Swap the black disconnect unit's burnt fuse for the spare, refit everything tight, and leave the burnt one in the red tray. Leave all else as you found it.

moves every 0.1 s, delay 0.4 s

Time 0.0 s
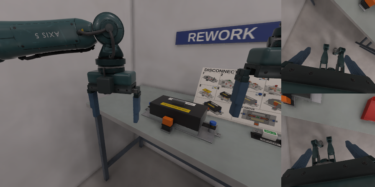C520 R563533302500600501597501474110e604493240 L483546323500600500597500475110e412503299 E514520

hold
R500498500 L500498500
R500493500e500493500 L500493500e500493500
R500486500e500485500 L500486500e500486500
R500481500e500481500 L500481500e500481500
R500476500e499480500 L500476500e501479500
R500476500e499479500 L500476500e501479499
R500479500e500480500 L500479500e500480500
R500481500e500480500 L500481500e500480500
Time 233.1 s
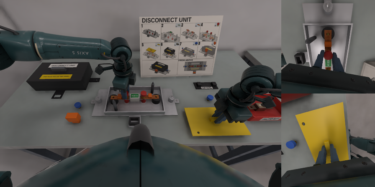C550 R576610306500600500500500400013e630534259 L484605334499600501542500591026e415534309 E500550

L499500500499556501500e503498501
L499500500499557501500
L499500500499555501500
L500500500499553501500
L500500500499540501500
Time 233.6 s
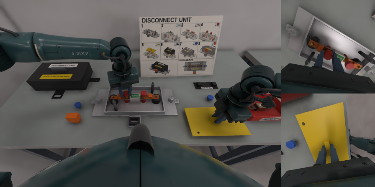C550 R576610306500600500500500400013e630534259 L484605334500600500598500517026e415535309 E500550

L500500500499524501500
L500500500500511501500
hold
hold
L500500500500500500510
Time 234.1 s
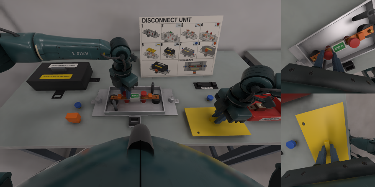C550 R576610306501600500500500400013e630534259 L484605334499600499570500429026e415535309 E500550

hold
hold
hold
L500500500500496500500
L500500500500476500500
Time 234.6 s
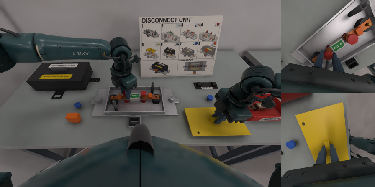C550 R576610306500600500500500400013e630534259 L484605334499600499563500422028e415535309 E500550

L500500500501455501500
L500500500501446501500e501495500
L500500500501445500500
L500500500501444500500
L500499500501444500500
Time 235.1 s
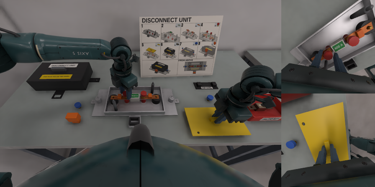C550 R576610306500600500500500400013e630534259 L484605334499600499574500433036e415535309 E500550

L500500500502444500500
L500500500502444500500
L500500500501444500500e501495500
L500500500501444500500
L500500500501444500500
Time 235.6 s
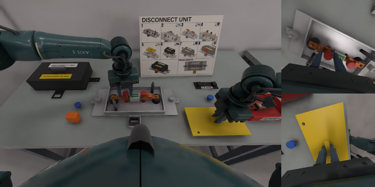C550 R576609306500600500500500400013e630534259 L484605334499600499595502531036e415534309 E500550

L500500499501444500500
L500500500501444500500
L500500500501444500500
L500500500501444500500
L500500500501445500500e501496500
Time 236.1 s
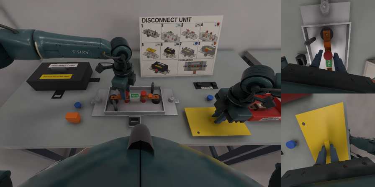C550 R576610306500600500500500400013e630534259 L484605334499600499519501598036e415533309 E500550

L500500500501444501500
L500499500501443501500
L500500500501444500500
L500500500501444500500
L500500500501445500500e501496500
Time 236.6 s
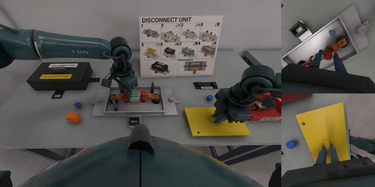C550 R576610306501600500500500400013e630534259 L484605334499600499424500565036e416532309 E500550

L500500500501444501500
L500500500501444501500
L500500500501444500500
L500500500502444500500
L499500500501447500500e502494500
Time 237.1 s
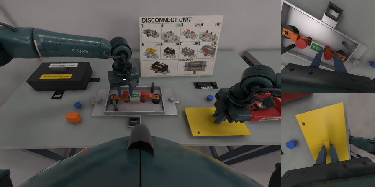C550 R576610306501600500500500400013e630534259 L484605334499600499406498465036e416531309 E500550

L500500500501460500500
L500499500500477500481
L500500499500489500500
L500500500
hold
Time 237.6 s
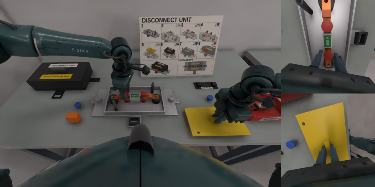C550 R576610306501600500500500400013e630534259 L484605334499600499484499401036e416529309 E500550

L500500500500504500500
L500500500500524500500
L500500500499546500500
L500500500499555500500
L500500500498557500500
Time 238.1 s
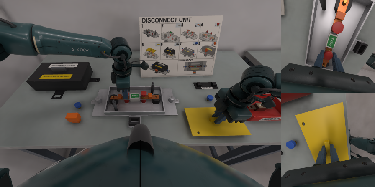C550 R576610306501600500500500400013e630534259 L484605334499600499505499400026e417528309 E500550

L500500499498557500500
L500500499498557501500
L500500499498557501500
L500500499498557501500e503500501
L500500499498557501500
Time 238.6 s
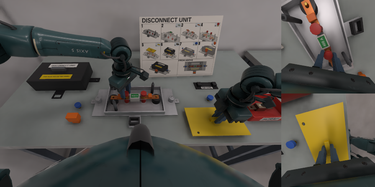C550 R576610306501600500500500400013e630534259 L484605334499600500434499425026e416530309 E500550

L499500499498557501500
L499500499499558501500
L499500499499557501500
L499500499499557501500
L499500499498556501500e500499500
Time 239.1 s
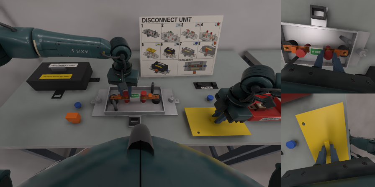C550 R576610306500600500500500400013e630534259 L484605334499600500406499533026e415532309 E500550

L499501499498557500500
L499501499498557500500
L499501500498558500500
L499501500498557501500
L499501500498557501500
